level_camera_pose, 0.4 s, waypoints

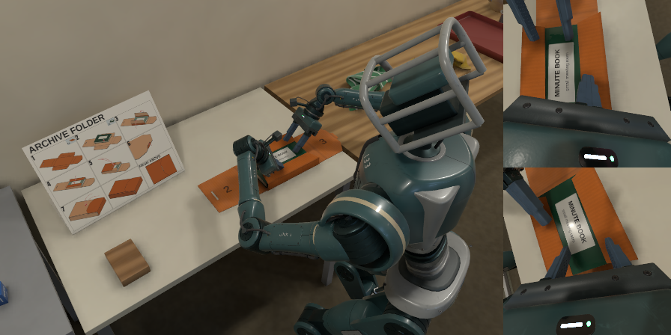R 113 1051 1176, -54 78 -31, -39 10 92, 65. L 65 1056 1069, 52 76 38, 32 24 -92, 0. Base. Camera 1098, -2 70 71, 100 3 0
R528763544446578469461510592065 L516764517552576538532524408000 B500500500

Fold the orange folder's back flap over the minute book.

R530764543449579466450505586075 L516770516551578535532521407000
